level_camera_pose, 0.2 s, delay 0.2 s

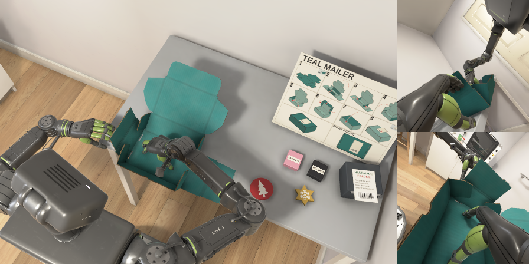R -131 1322 608, -2 100 3, -82 -3 57, 96, tips 16 -15 121, 24 106 124, 6 108 125, -10 41 66, -22 39 59. L -309 1272 646, 82 55 -17, -54 83 10, 77, tips 15 -2 125, 21 -93 125, 4 -93 126, -12 -94 122, -27 -95 107. Base. Camera 2136, 1 88 48, 100 -1 0
R467830402498600503418497557096t500500500i500500500m500500500r500500500l500500500 L423818411582555483446583510077t500500500i500500500m500500500r500500500l500500500 B500500500

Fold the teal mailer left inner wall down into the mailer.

R468833402500600500418500558096t500499499i501499501m499504501r500499499 L431817410570564468441577526081t500501500i501495499
